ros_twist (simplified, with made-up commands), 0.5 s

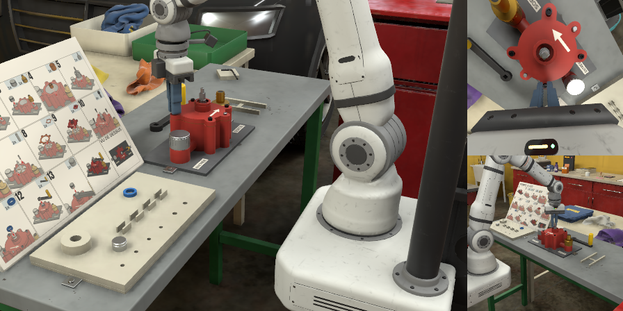R 505 -70 84, 0 0 -100, -79 61 0, 8. Camera -95 989 558, 35 -83 -44, -92 -40 1

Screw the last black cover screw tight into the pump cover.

twist: {linear: {x: 0.000, y: 0.000, z: 0.000}, angular: {x: 0.00, y: 0.00, z: -1.49}}
gripper: {position: 0.000}
